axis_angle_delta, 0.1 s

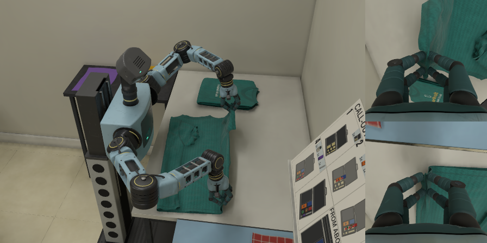R 469 -244 69, 20 0 -98, -98 -8 -20, 3, tips 19 -10 129, 19 9 129, -19 8 129, -19 -8 129. L 478 243 184, 21 0 -98, -98 -8 -21, 0, tips 19 8 128, 19 -8 129, -19 -8 129, -19 8 128. Base. Camera 497 -1283 1270, -14 78 -61, 99 15 -3

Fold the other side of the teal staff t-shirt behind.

right position: -0.2 -0.1 0.0; rotation: -0.54 -0.84 -0.06 0.4; gripper: 0.0; thumb: 0.0 2.2 -1.3; index: 0.0 -3.1 -2.1; middle: 0.0 -3.2 -2.2; ring: 0.0 3.1 -2.1
left position: -0.7 0.0 0.2; rotation: 0.62 0.77 0.14 0.1; gripper: 0.0; thumb: 0.0 -2.1 -1.2; index: 0.0 3.1 -2.2; middle: 0.0 3.1 -2.2; ring: 0.0 -3.1 -2.1
base: 0.0 0.0 0.0
